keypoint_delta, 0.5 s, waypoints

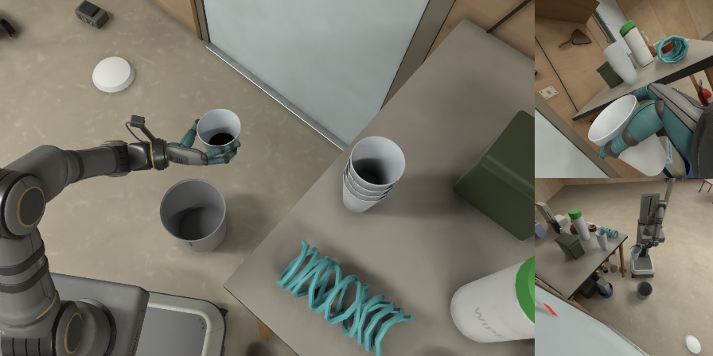R -96 863 444, 70 13 71, 72 -5 -70, 80, tips 12 -11 102, 18 86 105, 4 79 106. Camera 1879, 0 93 37, 100 0 0

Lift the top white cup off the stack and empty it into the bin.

R415651509478496504472500541t501508502i500490503m500496500
